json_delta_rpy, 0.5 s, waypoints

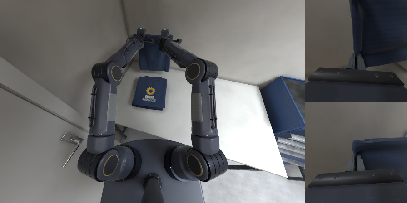R 853 -95 1212, 96 -10 -26, -27 -11 -96, 6. L 873 67 1212, 96 -13 -26, -24 18 -96, 6. Base. Head 0 57. Camera 45 0 1588, 54 0 -84, 0 -100 0

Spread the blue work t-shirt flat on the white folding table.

{"right": {"position": {"x": -1.4, "y": -0.6, "z": -8.7}, "rotation": {"roll": 1.2, "pitch": -0.3, "yaw": 0.0}, "grip": 0.04}, "left": {"position": {"x": -1.4, "y": -1.0, "z": -8.4}, "rotation": {"roll": -1.7, "pitch": 0.2, "yaw": 0.0}, "grip": 0.04}, "base": {"forward": 0.0, "left": 0.1, "turn_left": 0.0}}
